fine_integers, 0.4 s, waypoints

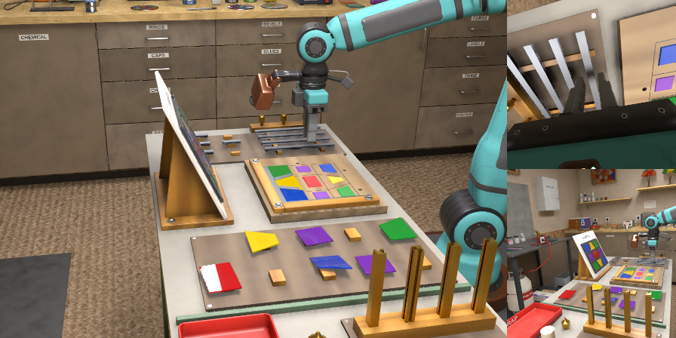R 436 -209 33, 0 0 -100, 27 96 0, 21. Camera 1216 969 571, -43 -80 -41, -89 46 1
43590,-20914,3298,4281,31110,-9,2134

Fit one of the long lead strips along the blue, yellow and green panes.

45692,-21603,1232,4425,31092,-63,2134
